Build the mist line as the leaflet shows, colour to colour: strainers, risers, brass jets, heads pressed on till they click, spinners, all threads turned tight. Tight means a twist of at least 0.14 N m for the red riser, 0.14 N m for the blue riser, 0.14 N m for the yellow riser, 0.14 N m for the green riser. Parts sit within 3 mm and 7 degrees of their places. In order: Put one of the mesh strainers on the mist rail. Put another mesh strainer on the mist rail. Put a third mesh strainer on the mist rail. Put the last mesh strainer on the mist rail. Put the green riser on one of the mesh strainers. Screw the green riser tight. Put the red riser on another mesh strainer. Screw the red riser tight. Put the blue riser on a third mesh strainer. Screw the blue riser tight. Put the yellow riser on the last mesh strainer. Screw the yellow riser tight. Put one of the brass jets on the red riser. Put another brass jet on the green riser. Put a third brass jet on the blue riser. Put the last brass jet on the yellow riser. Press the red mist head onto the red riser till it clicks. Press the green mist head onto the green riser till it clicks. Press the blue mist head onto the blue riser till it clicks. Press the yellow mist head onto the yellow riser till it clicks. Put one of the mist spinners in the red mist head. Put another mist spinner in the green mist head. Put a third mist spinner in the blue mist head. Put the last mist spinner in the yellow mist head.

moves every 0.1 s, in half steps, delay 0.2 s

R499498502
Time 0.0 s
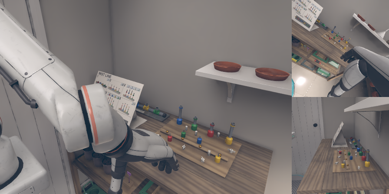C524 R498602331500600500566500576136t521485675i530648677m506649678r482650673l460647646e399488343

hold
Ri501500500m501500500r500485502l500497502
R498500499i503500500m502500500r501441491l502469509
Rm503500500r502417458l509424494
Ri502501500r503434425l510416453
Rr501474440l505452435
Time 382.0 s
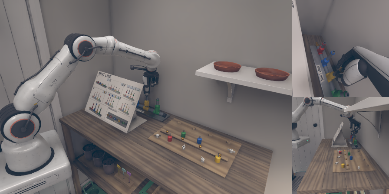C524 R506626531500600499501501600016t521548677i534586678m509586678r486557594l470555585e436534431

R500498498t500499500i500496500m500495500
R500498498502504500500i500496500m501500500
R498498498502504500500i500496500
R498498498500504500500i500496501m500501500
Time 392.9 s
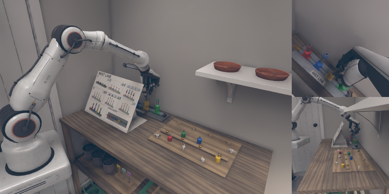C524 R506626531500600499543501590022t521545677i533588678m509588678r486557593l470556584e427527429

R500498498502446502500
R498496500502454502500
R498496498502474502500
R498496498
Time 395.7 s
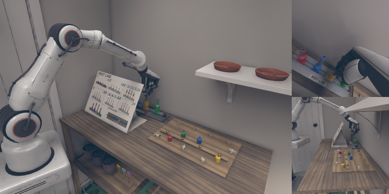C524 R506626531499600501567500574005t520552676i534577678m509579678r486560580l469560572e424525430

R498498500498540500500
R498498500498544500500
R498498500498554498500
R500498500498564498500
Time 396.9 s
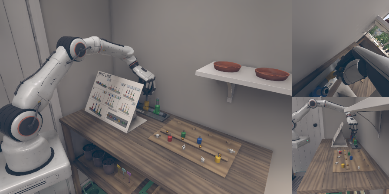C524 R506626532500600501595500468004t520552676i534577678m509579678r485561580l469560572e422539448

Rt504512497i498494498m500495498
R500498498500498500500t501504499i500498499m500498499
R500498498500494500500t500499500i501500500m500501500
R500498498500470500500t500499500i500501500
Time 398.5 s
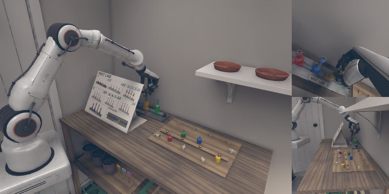C524 R506626532501600499563500578022t521544677i534588678m509588678r486557590l469556581e424525430

R499498496502460502500r500500503
R500498498502456502500
R498498498502452502500l500500501
R498498498502448502500
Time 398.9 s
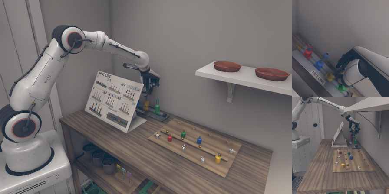C524 R506626531501600499540501591022t521544677i534588678m509588678r486557594l470556584e428527429

R500498498502446502500
R500498498502460502500
R498498498502482502500
hold
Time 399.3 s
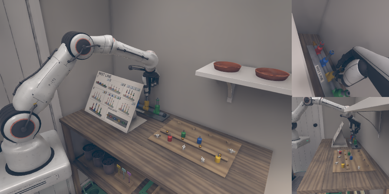C524 R506626531501600499501501600022t521544677i534588678m509588678r486557594l469556585e436534431

R498498498502500502500
hold
R498498498t500501500
Rt500506500i500495500m500496500
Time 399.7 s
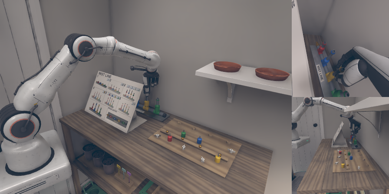C524 R506626531500600500499500600022t521544677i534588678m509588678r486557594l469556585e437535431

R498496498500504500500
Rt500505500i499495500m500495500
R498498498500504500500t500505500i499495500m500495500
R498498498500504500500t500505500i500495500m500495500
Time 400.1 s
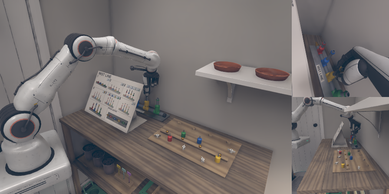C524 R506626531500600500501500600013t521550677i534583678m509585678r486557594l469556585e437534431

R498498498500506500500t500500499i500495500m500495500
Rt500503499i500499500m500499500
R498500498500504500500t501510497i499497498m500498498r500500498l501500498
R500498498500506500500t502516495i499495497m500496497r500500496l501500496
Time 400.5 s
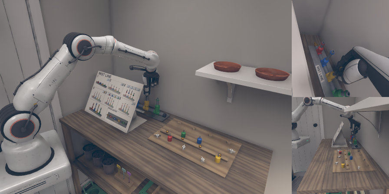C524 R506626531500600500504500600008t521550677i534579679m509580678r486557594l469556585e436534431

Rt502517495i498493497m500494497r500500496
R500496498500504500500r500500496l501501496
R500496500500506500500r500500496l501501496
R500496500500518498500r500501496
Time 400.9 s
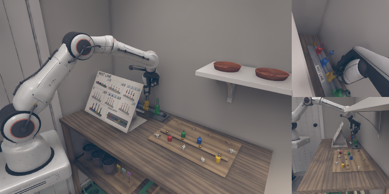C524 R506626531499600500507500600005t521553676i534579678m509580677r486557590l470556581e435533431

R498496500500536498500r500501496l500501497
R498498498500548498500r500501496l500501497
R500498498500548500500
R500498500500544498500r499501496l500501497
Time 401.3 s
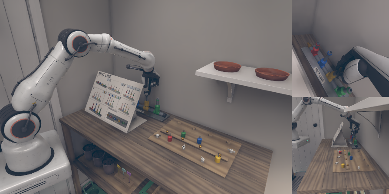C524 R506626531499600500527501596005t520553677i533579678m509580677r486558585l470558576e432530430

R500498500500542498500
R500498500500540498500
R500498500498536498500t504516495r500502499l500501499
R500498498498534498500
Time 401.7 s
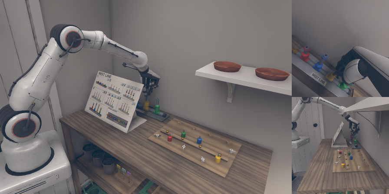C524 R506626531499600500557500582005t520553677i533579678m509580677r486558581l469559573e426526429

R500498498500536498500
R500498498500538498500r500502499
R500498500498542500500
R500498500498550500500
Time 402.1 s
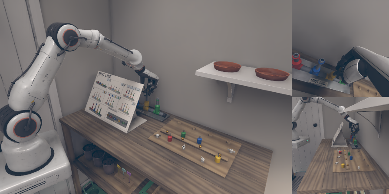C524 R506626531499600501579500561005t520553677i533579678m509580677r486561580l469560572e422525431

R500498498498560498500
R500498498498570498500
R502498500497578497500
R502498500496578499500
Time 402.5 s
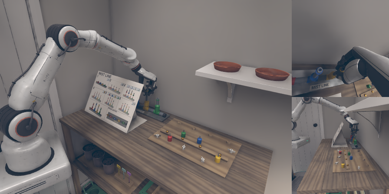C524 R506626532499600502598500521005t520553677i533579678m509580677r486561579l469560572e420528437

R502498498498572500500
R502498498498552500500
hold
R501498496498506500500
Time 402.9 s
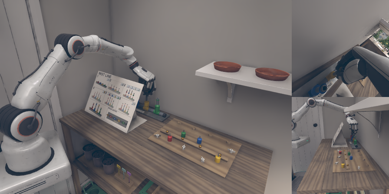C524 R506626532500600501596500471005t520553677i533578678m509580677r486561579l469560572e422539448

hold
hold
R503498497500498500500t502508498i499497499m500497499
R503498497500490500500t500501500i500500501m500499500
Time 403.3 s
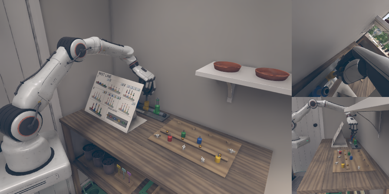C524 R506626532500600500595500468005t520553677i533579678m509580677r486561579l469560572e422540449

R501498496500466500500t500499500i500501500m500501500
R501498496500442500500t500499500i500502500m500502500
R501498496500424500500t500499499i500503499m500503500
R499496496502418500500t500499499i500503500m500504500
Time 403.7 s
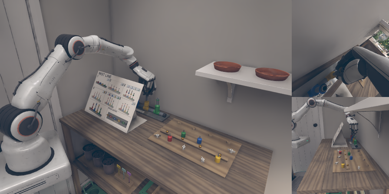C524 R506626532500600499600500492009t521550677i533580678m509581677r486561579l469560572e421534444

R499496494504424501500t500494499i500506500m500506500r500498505l501497503
R499494494504434499500t500493499i500506500l500498504
R499496496504444499500t501496500r500497509l501497508
R498494498504452501500r500499506l500499505
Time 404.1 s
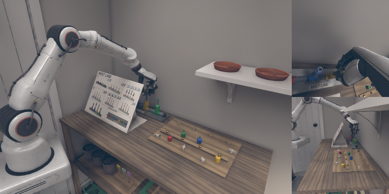C524 R506627532500600499588501547020t520545676i533586678m509587677r486560583l469558575e421526433

R501496496504456501500t501501501r499500505
R503494497504460501500r500500503l501500502
R501496496502464500500t500501500r500500503l501500502
R500496498502464500500l501500502
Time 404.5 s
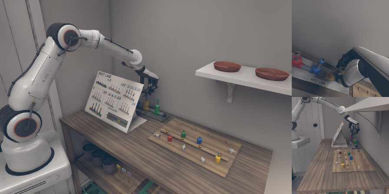C524 R506627531500600499570500571022t521544677i533588678m509588678r486558590l469556580e423525430

R500496498502462502500r500499502l500500502
R501496496502460502500l500500502
R501498496502456502500r500499501l501499502
R500498498502452500500
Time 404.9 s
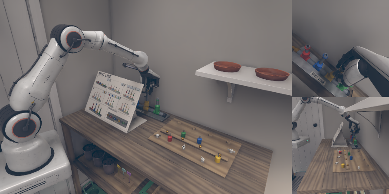C524 R506626531500600499544501590022t521545676i533588678m509588678r486557593l469556583e428527429

R500496498504448501500
R500496498502446502500
R500498498502460502500
hold
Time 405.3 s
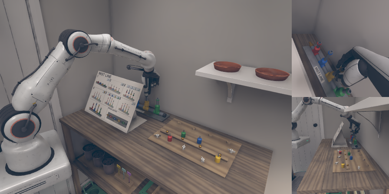C524 R506626531501600499507501600022t521545676i533588678m509588678r486557594l470555585e435533431

R498496498502496502500
hold
R498498498
hold
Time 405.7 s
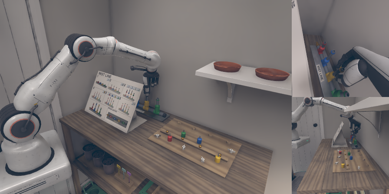C524 R506626531500600500499500600022t521545676i533588678m509588678r486557594l470555585e437535432

R498498498500502500500t500504500i500497500m500496500
R498498498500504500500
R498498498500504500500t500504500i500497500m500496500
R500498498500504500500t500504500i500497500m500496500
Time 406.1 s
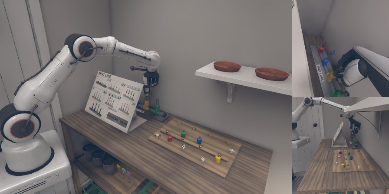C524 R506626531499600500500500600018t521547676i533586678m509586678r486557594l470555585e437535432

R500496498500506500500t500504500i500497500m500496500
Rt500504500i500496500m500495500
R498498498500504500500t500499500i500496500m500495500
R498498498500504500500i500496501m500500499
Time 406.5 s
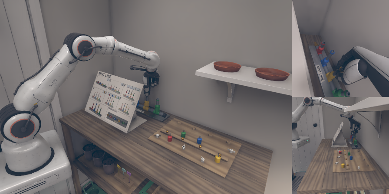C524 R506626531499600500504500600009t522551677i533582678m509580678r486557594l470555585e436534431

R498498498500504500500t500504499i500501500m500499499
R499500496500506500500t500510497i499498498m500496498r500500498l500501498
Rt501513497i499497498m500494498r500500496l501500496
R498498498500504498500t501511497i499496499r500500496l501501496
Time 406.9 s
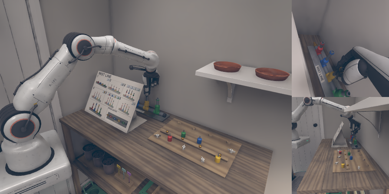C524 R506626531499600499507501600008t521551677i533580678m509580678r486557594l470555585e436534431

R498498498500520498500r500500496l501501496
R498498498500540500500r500500496l501501496
R498498498500548500500t501511497i499496498m499493497r500501496l500501497
R498500498500548498500t502513496i499495498m499492497r500501496l500500497
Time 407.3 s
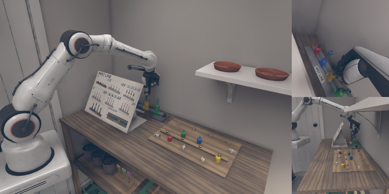C524 R506626531499600500518500598006t521552676i533580678m509580678r486557588l470557579e434532430

R498498500500546498500t502514496i499494498r499501496l500501497
R498498500500542498500r499501496l500501497
R498500498498538498500m499493496l500501497
R498500498498534500500r500502498l500501498
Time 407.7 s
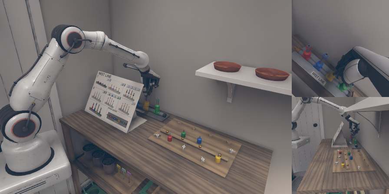C524 R506626531499600501555500584005t521553677i533580678m509578678r486558582l470558574e426526429

R498500500498536500500
R500500500498536498500
R500498500498538498500r499502498
R500498500498542500500
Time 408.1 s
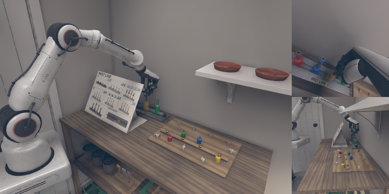C524 R506627531499600500575500566005t521553676i533580678m508578677r486560580l469559573e423525430

R500500500498552500500
R500500498498562498500
R500498498498572498500
R500498500498580498500
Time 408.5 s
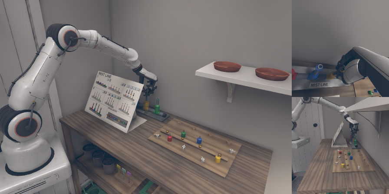C524 R506626531499600501592501539005t521553676i533580678m508578677r485561579l469559572e421526433

R502500500497578497500
R502498498496570499500
R502498498498548500500
R500500498498522500500
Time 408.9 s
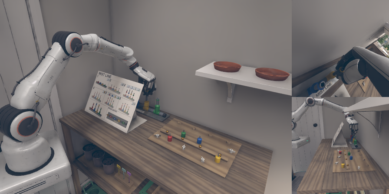C524 R506626532500600501597500478005t521553677i533579677m508578677r485561579l469559572e421537446

hold
hold
R503498497498498500500t501509498i499497499m500496499
R503498497500492500500t500503500i500499500m500499500
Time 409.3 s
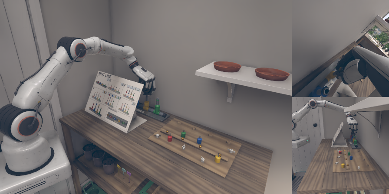C524 R506626532500600500595500468005t521553677i533579677m508578677r485561579l469559572e422540449

R501498496500468500500t500499500i500501500m500501500
R501498496500440500500i500501500m500502500
R501498496500424500500t500499499i500502500m500503500
R499496496502416500500t500498499i500503500m500503500
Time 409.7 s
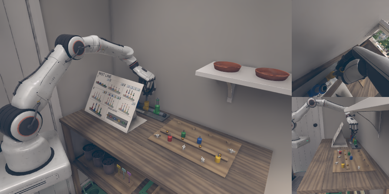C524 R506627532500600499599500485007t521551677i533580678m508578677r485561579l469559572e421537446

R499496494504424501500t500494499i500507500m500507500r500499502l500499502
R499496494504434501500i500505500m501507500r500498506l501498505
R499496496504444501500t500497500i500504500r500498504l500499504
R500496498504452499500m501502501r500498508l501498507
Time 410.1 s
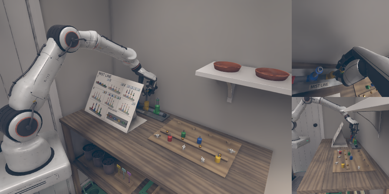C524 R506627531499600498591501542018t521546676i533586678m508584677r485560581l469558574e421527435

R503494497504456499500r500500506l501500505
R501494496504460501500r500500505l500501504
R501496496502462502500r500500503l501500502
R501498496502464500500l501499502
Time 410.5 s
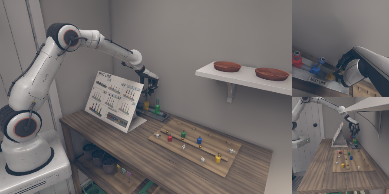C524 R506627531500600499567500574022t521545676i533588678m509588678r486558590l469557581e424525430

R500496498502462500500r500499502
R501496496502460502500r500499502l500499501
R501498496502456502500l501499501
R501498496503452503500
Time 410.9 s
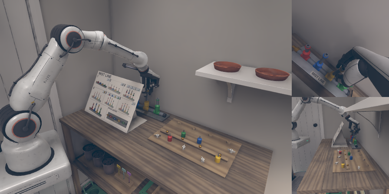C524 R506627531501600499547501588022t521545676i533588678m509588678r486557593l470556583e426526429

R500496498503448503500
R500496498502446502500
R500496498502460502500
R500498498
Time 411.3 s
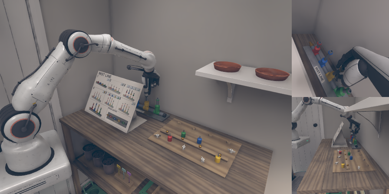C524 R506627531500600499507501600022t521545676i533588678m509588678r486557594l470555584e435533431

hold
hold
Rm500498500
R498498498500504500500t500504501i500496501m500494500
hold
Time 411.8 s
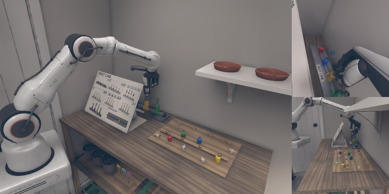C524 R506627531499600500500500600022t521545676i533588678m509588678r486557594l470555584e437535432

R498496498500504500500t500505500i500495500m500494500
R500496498500506500500t500506500i500493500m500494500
Rt500506500i500494500m500498500
R498498498500504498500t500501500i500493500m500500499
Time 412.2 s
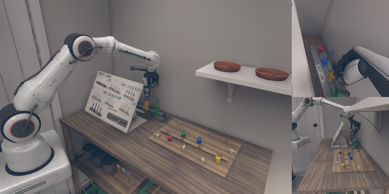C524 R506627531499600499503501600011t521549677i533583678m509581679r486557594l470555584e436534431

R498500498500504498500t500504498i500497498m499496498
R498500498500504500500t501510497i499495498m499493498r500501497l500501498
R499498496500506500500t502514496i499495498m499492498r500500496l501500496
Rt502512496r500500496l501501496
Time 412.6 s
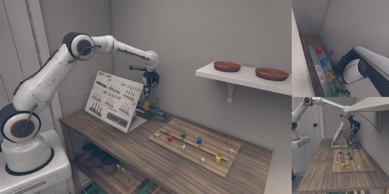C524 R506627531500600500506500600007t521551677i534579679m509580678r486557594l470555584e435533431

R498498498500508500500i498495498m500494497r500500496l501501496
R498498498500526500500i498494498r500500496l501501496
R498496498500544500500r500501496l500501497
R498496498500548498500t502512497i499494498r500501496l500501497
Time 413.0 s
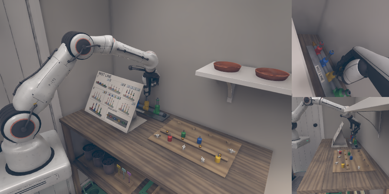C524 R506627531499600499513501599005t521552676i534579678m509578678r486557588l470557579e433531430

R498498500500546498500t502513496m500493497r500501496l500501497
R498496500500544498500t502515496i498493497r500501496l500501497
R498496500500540498500l500501497
R498498498498536498500m499492496r499502498l500501498
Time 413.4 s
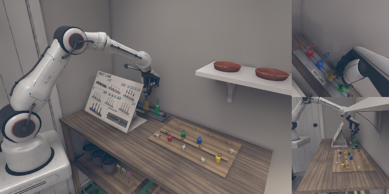C524 R506627531499600500547500589005t521552676i534578678m509578678r486558583l470558575e427526429

R498498500498536500500t503515495
R498498500498536500500
R498498500498536498500i498492497r500502499
R498498498498540498500
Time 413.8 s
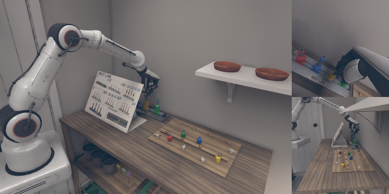C524 R506627531499600500567501574004t521553677i534579678m509578678r486560580l469559572e424525430

R498498500498544498500
R500498500498554500500
R500496500498564500500
R500496500498574498500
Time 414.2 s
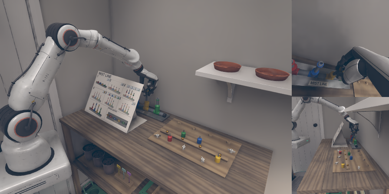C524 R506627531499600500588500547004t520553676i534578678m508578678r486561580l469559572e421526434

R500496498498580498500
R500496498498576498500
R502496500498566500500
R500496498498540500500
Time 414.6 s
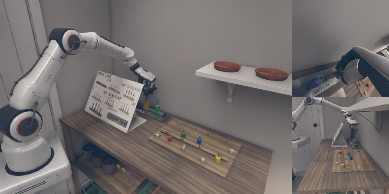C524 R506627532500600501600500500004t521553676i534578678m508578678r486561580l469559572e420532441

R500496498
R500496498498502500500
hold
hold
